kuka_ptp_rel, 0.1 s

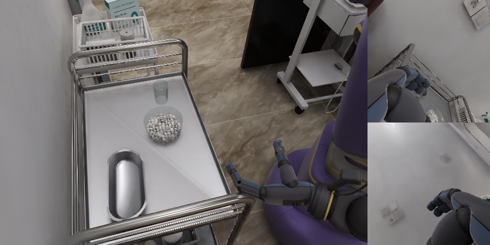R joints 39 48 -39 139 38 -12 90, 421 -54 1015, -10 99 -3, 91 11 41, 83, tips 17 -11 104, 26 92 107, 7 92 107. L joints -42 25 63 131 99 -33 63, 350 504 912, 80 -60 -4, -56 -77 31, 83, tips 17 11 104, 26 -92 107, 7 -92 107. Torso joints 204. Camera 332 815 1362, 32 -55 -78, -86 -51 1

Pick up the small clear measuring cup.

L: PTP_REL {A1 1.73, A2 4.30, A3 -3.14, A4 -1.72, A5 -4.88, A6 1.86, A7 5.36}
